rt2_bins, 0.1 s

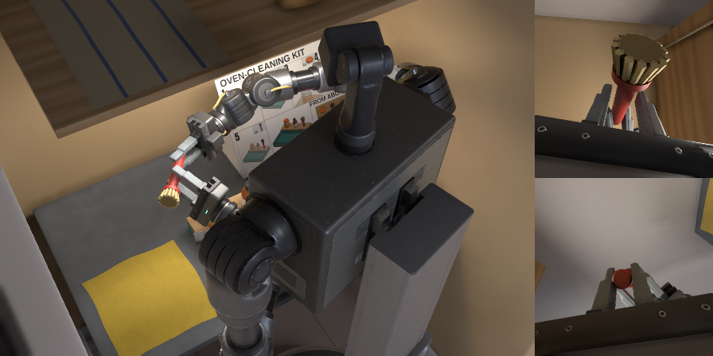R 466 76 1150, -10 99 -6, -15 -8 -99, 21. L 433 112 1153, 94 19 30, -25 -24 94, 34. Base. Camera -376 665 2306, 44 -46 -77, -72 -69 1

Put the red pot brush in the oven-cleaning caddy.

0 128 128 128 128 128 128 232 128 128 128 128 128 128 233 128 128 128
